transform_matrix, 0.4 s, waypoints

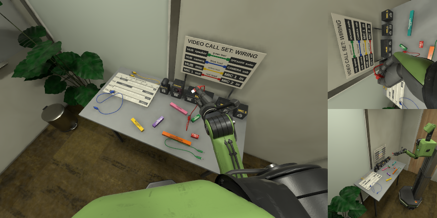R 486 -218 382, 96 27 4, 17 -49 -86, 6, tips 15 36 125, 24 57 126, 6 58 126, -10 43 56. Base. Head -9 57. Camera 119 -11 845, 53 -8 -84, -15 -99 0
matrix: 0.212 0.172 0.962 0.486 -0.832 -0.485 0.270 -0.218 0.513 -0.857 0.040 0.382; gripper: 0.006; thumb: 0.015 0.036 0.125; index: 0.024 0.057 0.126; middle: 0.006 0.058 0.126; ring: -0.010 0.043 0.056
base: 0.000 0.000 0.000
head: -0.150 1.000

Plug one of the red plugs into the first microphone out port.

matrix: 0.278 -0.106 0.955 0.468 -0.827 -0.532 0.182 -0.246 0.488 -0.840 -0.236 0.341; gripper: 0.000; thumb: 0.018 0.058 0.116; index: 0.022 0.045 0.122; middle: 0.005 0.047 0.120
head: -0.148 1.000
